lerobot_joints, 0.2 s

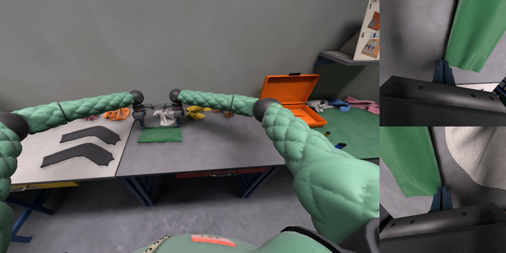R joints 74 21 -88 82 89 -91 -29, 795 17 822, -26 0 -97, 97 0 -26, 2. L joints 79 44 -95 89 93 -87 -45, 798 261 822, -26 -1 -97, -97 0 26, 2. Torso joints 679. Base. Head -5 44. Camera 148 -4 1441, 71 -6 -70, -9 -100 0
{"right_j1.pos": 74.4, "right_j2.pos": 21.2, "right_j3.pos": -88.2, "right_j4.pos": 82.3, "right_j5.pos": 88.9, "right_j6.pos": -91.1, "right_j7.pos": -28.7, "right_grip.pos": 2, "left_j1.pos": 79.1, "left_j2.pos": 43.5, "left_j3.pos": -94.9, "left_j4.pos": 88.9, "left_j5.pos": 92.8, "left_j6.pos": -87.5, "left_j7.pos": -45.0, "left_grip.pos": 2, "t1.pos": 679.1, "forward.pos": 0.0, "left.pos": 0.0, "turn_left.pos": 0.0, "pan.pos": -5.0, "tilt.pos": 43.9}

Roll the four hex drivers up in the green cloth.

{"right_j1.pos": 74.5, "right_j2.pos": 21.1, "right_j3.pos": -88.2, "right_j4.pos": 82.0, "right_j5.pos": 88.9, "right_j6.pos": -91.2, "right_j7.pos": -28.9, "right_grip.pos": 16, "left_j1.pos": 79.9, "left_j2.pos": 43.3, "left_j3.pos": -96.0, "left_j4.pos": 88.7, "left_j5.pos": 93.1, "left_j6.pos": -87.2, "left_j7.pos": -44.9, "left_grip.pos": 16, "t1.pos": 678.5, "forward.pos": 0.0, "left.pos": -0.1, "turn_left.pos": 0.0, "pan.pos": -5.0, "tilt.pos": 43.9}
